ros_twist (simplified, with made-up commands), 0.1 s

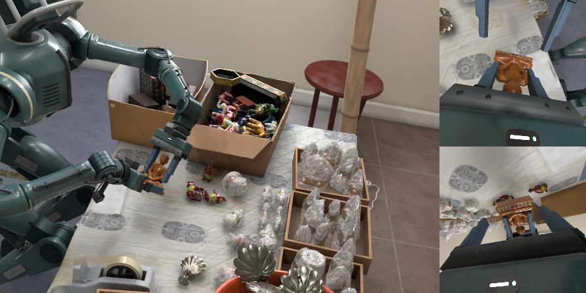R 435 -162 695, 35 71 -61, -89 45 0, 110. L 459 -101 685, -26 -55 -79, -89 45 -2, 58. Camera 746 -1552 1717, -7 85 -53, 98 16 13

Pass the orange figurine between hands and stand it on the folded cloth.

right_twist: {linear: {x: -0.050, y: -0.189, z: 0.102}, angular: {x: 0.00, y: 0.00, z: 0.00}}
right_gripper: {position: 0.110}
left_twist: {linear: {x: -0.113, y: 0.011, z: -0.036}, angular: {x: 0.26, y: -0.43, z: -0.68}}
left_gripper: {position: 0.048}
